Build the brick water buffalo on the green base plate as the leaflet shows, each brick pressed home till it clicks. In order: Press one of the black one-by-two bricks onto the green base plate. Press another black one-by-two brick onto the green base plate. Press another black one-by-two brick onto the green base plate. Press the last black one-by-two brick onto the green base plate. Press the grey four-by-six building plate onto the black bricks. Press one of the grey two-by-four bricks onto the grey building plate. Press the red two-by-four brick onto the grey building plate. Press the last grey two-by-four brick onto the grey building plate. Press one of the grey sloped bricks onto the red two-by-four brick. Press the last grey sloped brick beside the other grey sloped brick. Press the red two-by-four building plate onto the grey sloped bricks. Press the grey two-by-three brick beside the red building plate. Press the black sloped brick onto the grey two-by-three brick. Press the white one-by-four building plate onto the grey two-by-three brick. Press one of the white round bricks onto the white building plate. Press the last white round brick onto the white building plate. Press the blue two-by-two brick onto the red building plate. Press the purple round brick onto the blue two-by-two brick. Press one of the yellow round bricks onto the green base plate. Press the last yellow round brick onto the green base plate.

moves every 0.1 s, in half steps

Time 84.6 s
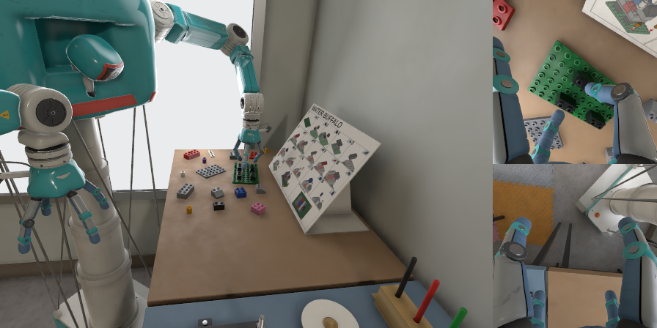C525 R423581353500600500548500588126t500427623i572500623m500572623r428500623e384515294 L505604490500600501598501481041t500526623i595500610m500472623r407500611e487503540

L412490485500548500500
L412496481500552500500
L416498483498548499500
L418498486497544501500
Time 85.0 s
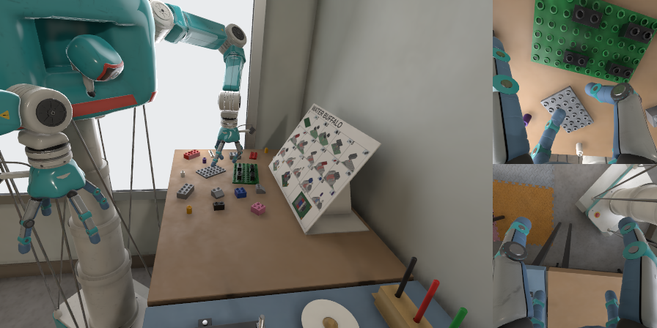C525 R423581353500600500548500588126t500427623i572500623m500572623r428500623e384515294 L486603486500600500585500447039t500526623i595500610m500474623r407500611e485503542

L427498491499536502500
L438500495500528500500
L451506498500520500500
L468514500500512500500
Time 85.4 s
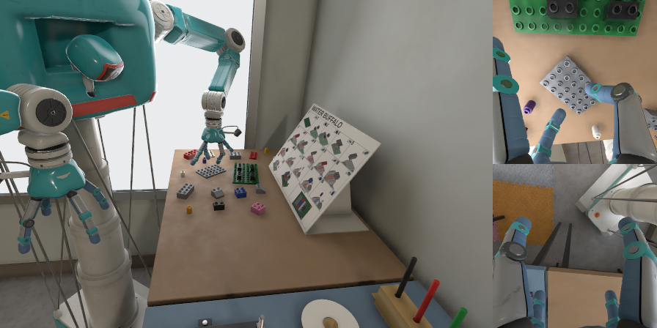C525 R423581353500600500548500588126t500427623i572500623m500572623r428500623e384515294 L474604485500600500573500431039t500526623i595500610m500474623r407500611e484507542

L481514501500506500500
hold
hold
hold
Lt500507501m500493500
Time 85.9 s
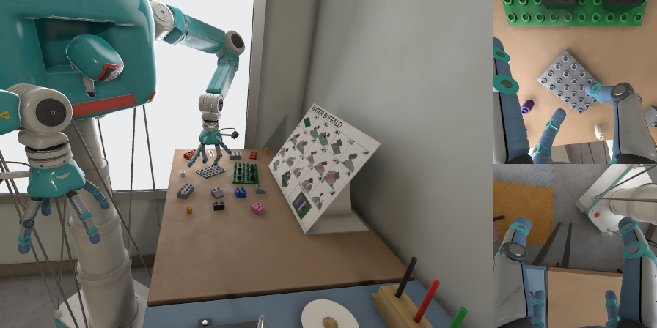C525 R423581353500600500548500588126t500427623i572500623m500572623r428500623e384515294 L472606485500600500571500430039t500526623i595500610m500474623r407500611e483509542

hold
Lt500506500
hold
hold
hold
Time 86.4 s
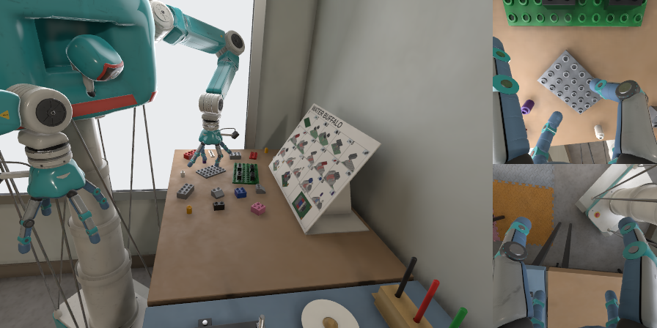C525 R423581353500600500548500588126t500427623i572500623m500572623r428500623e384515294 L473606485500600500571500430053t500533623i595500610m500467623r407500611e483509542

L502508501500502500500
L503526502
L503534504
L501526503
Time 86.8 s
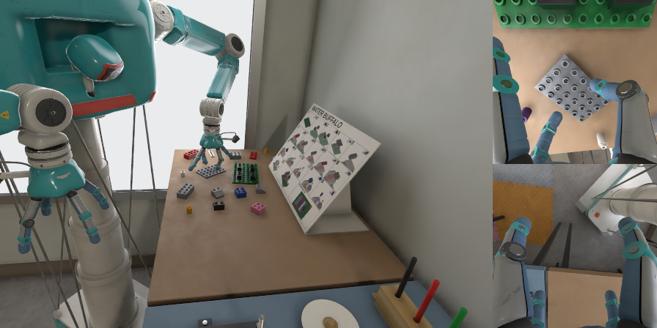C525 R423581353500600500548500588126t500427623i572500623m500572623r428500623e384515294 L473611486500600500571500429053t500533623i595500610m500467623r407500611e483512541

L500514500
L498508499
hold
hold
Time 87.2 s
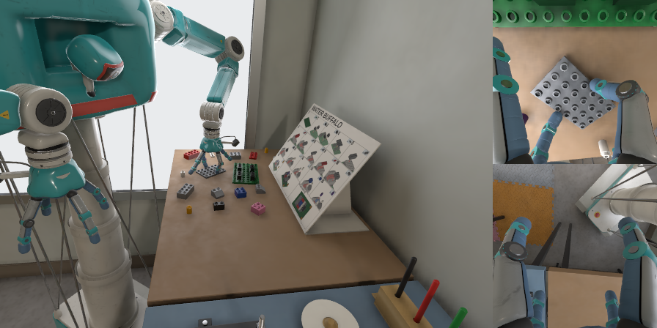C525 R423581353500600500548500588126t500427623i572500623m500572623r428500623e384515294 L473614485500600500571500429053t500533623i595500610m500467623r407500611e483514540

hold
Lt500492500m500509500
Lt500488500m500512500
Lt500488500m500512500
Lt500490500m500503499
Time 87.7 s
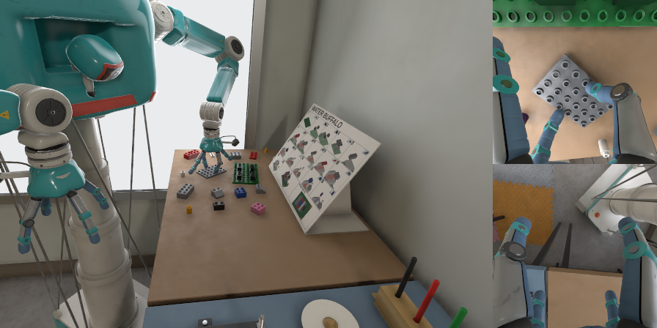C525 R423581353500600500548500588126t500427623i572500623m500572623r428500623e384515294 L473613485500600500571500429043t500526624i595500610m500470625r407500611e483513540

Lt500488494i500500499m500521490r498500498
L499502502t500477486i498500502m500538477r501500500
Lt500470479i495500504m500548465r503500503
Li495500504r504500503
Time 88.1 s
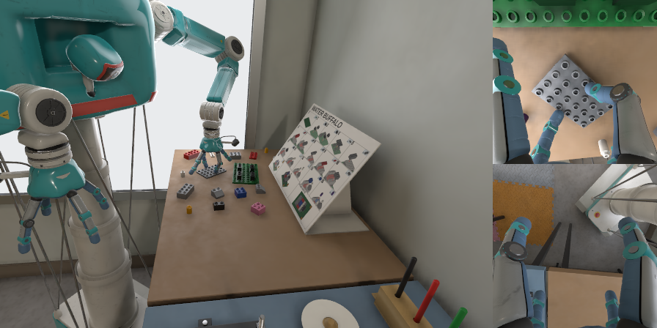C525 R423581353500600500548500588126t500427623i572500623m500572623r428500623e384515294 L473613485500600500571500429043t500526623i592500612m500470624r410500614e483514540

L500488500i494500504r504500503
L502464501500498500500i495500504
L519448499500486500500i495500503r504500503
L546446496499470502500i495500503r502500502
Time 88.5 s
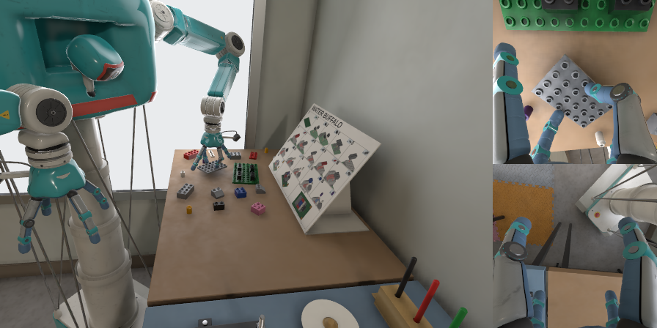C525 R423581353500600500548500588126t500427623i572500623m500572623r428500623e384515294 L475607485500600500574500433043t500526623i586500617m500470624r413500616e484509542

L573456493499456502500
L588468490500448500500i496500502
L593474490500444500500
L593476490500444500500i496500502
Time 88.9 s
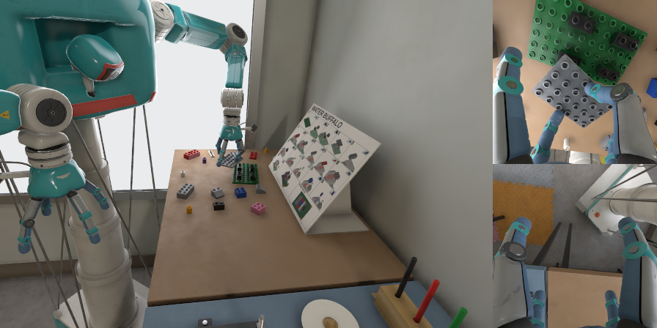C525 R423581353500600500548500588126t500427623i572500623m500572623r428500623e384515294 L493600483499600500593500464043t500526623i581500619m500470624r416500618e486502541

L583486491500452500500
L568502492500462500500i496500502r499500499
L548518497501472498500
L522528498501484498500
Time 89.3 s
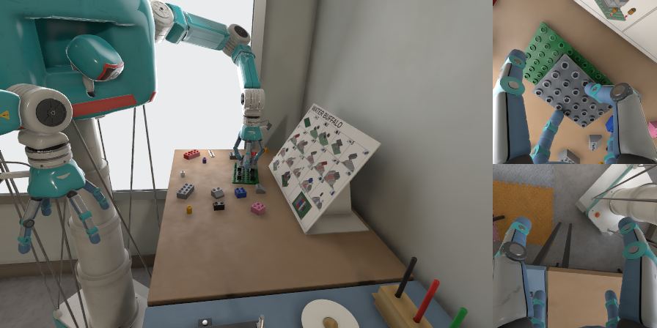C525 R423581353500600500548500588126t500427623i572500623m500572623r428500623e384515294 L508600482500600500600500494043t500526623i577500621m500470624r418500619e489504537

L504526500500492500500
hold
hold
hold
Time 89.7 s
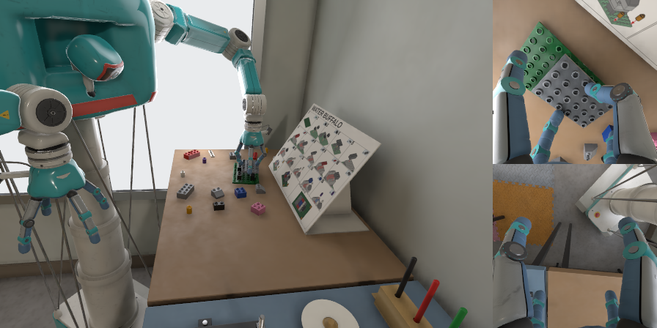C525 R423581353500600500548500588126t500427623i572500623m500572623r428500623e384515294 L509604482499600500600501498043t500526623i576500622m500470624r420500620e489507536

L499474502
L497454501
L487464499499498497500
L475490500499496497500
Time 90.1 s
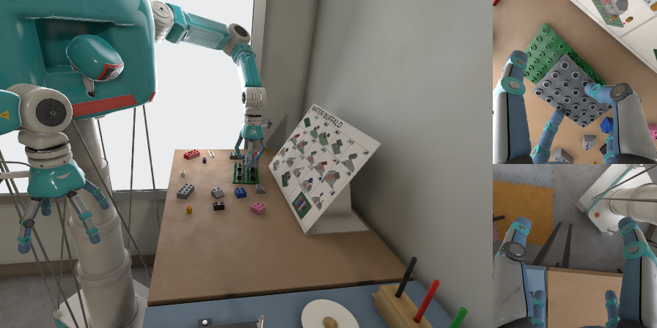C525 R423581353500600500548500588126t500427623i572500623m500572623r428500623e384515294 L508598482500600500600500498043t500526623i576500622m500470624r420500620e488503538

L479520500
L491540500
L498530499
hold
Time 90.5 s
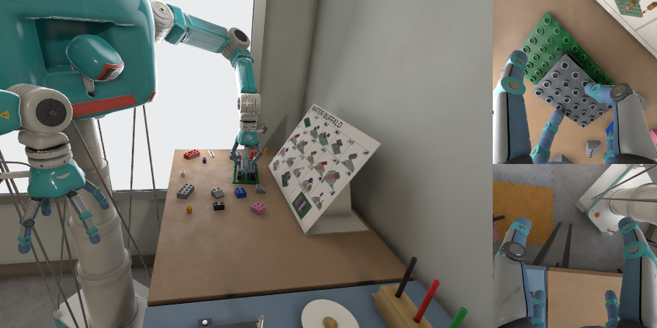C525 R423581353500600500548500588126t500427623i572500623m500572623r428500623e384515294 L505604481501600500600499499043t500526623i576500622m500470624r420500620e488507537

L499498502
hold
L499498502
L499504502499498502500
